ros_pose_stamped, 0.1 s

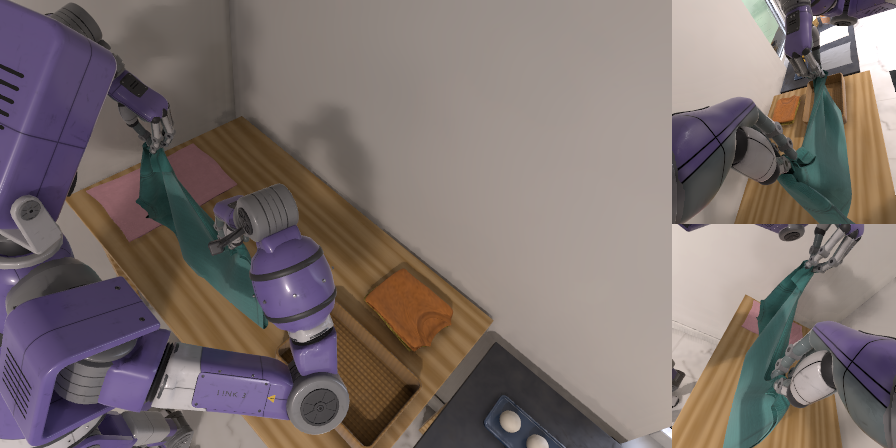R 304 -118 1218, -1 0 -100, 21 98 0, 0, tips 18 48 121, 26 59 126, 5 55 126, -12 49 122. L 302 134 1288, 0 0 -100, -54 84 0, 0, tips 13 -47 121, 24 -54 125, 3 -58 126, -12 -49 121. Base. Camera 43 -526 1888, 52 37 -77, 70 -70 13
right_pose: {position: {x: 0.3044, y: -0.1177, z: 1.2179}, orientation: {x: -0.104, y: -0.995, z: 0.001, w: 0.003}}
right_gripper: {position: 0.0000}
right_thumb: {thumb_x: 0.0177, thumb_y: 0.0479, thumb_z: 0.1211}
right_index: {index_x: 0.0256, index_y: 0.0588, index_z: 0.1261}
right_middle: {middle_x: 0.0049, middle_y: 0.0550, middle_z: 0.1255}
right_ring: {ring_x: -0.0121, ring_y: 0.0493, ring_z: 0.1220}
left_pose: {position: {x: 0.3019, y: 0.1337, z: 1.2878}, orientation: {x: 0.279, y: -0.960, z: 0.000, w: 0.001}}
left_gripper: {position: 0.0000}
left_thumb: {thumb_x: 0.0126, thumb_y: -0.0467, thumb_z: 0.1213}
left_index: {index_x: 0.0243, index_y: -0.0541, index_z: 0.1251}
left_middle: {middle_x: 0.0033, middle_y: -0.0576, middle_z: 0.1263}
left_ring: {ring_x: -0.0122, ring_y: -0.0488, ring_z: 0.1214}
base: {forward: 0.0000, left: 0.0000, turn_left: 0.000}

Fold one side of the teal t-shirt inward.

right_pose: {position: {x: 0.3044, y: -0.1178, z: 1.2179}, orientation: {x: -0.104, y: -0.995, z: 0.001, w: 0.003}}
right_thumb: {thumb_x: 0.0198, thumb_y: 0.0726, thumb_z: 0.1069}
right_index: {index_x: 0.0197, index_y: 0.0366, index_z: 0.1163}
right_middle: {middle_x: 0.0051, middle_y: 0.0438, middle_z: 0.1198}
right_ring: {ring_x: -0.0121, ring_y: 0.0492, ring_z: 0.1220}
left_pose: {position: {x: 0.3019, y: 0.1337, z: 1.2880}, orientation: {x: 0.279, y: -0.960, z: 0.000, w: 0.000}}
left_thumb: {thumb_x: 0.0197, thumb_y: -0.0734, thumb_z: 0.1063}
left_index: {index_x: 0.0192, index_y: -0.0351, index_z: 0.1158}
left_middle: {middle_x: 0.0046, middle_y: -0.0439, middle_z: 0.1198}
left_ring: {ring_x: -0.0122, ring_y: -0.0487, ring_z: 0.1214}
base: {forward: -0.0001, left: 0.0001, turn_left: 0.000}
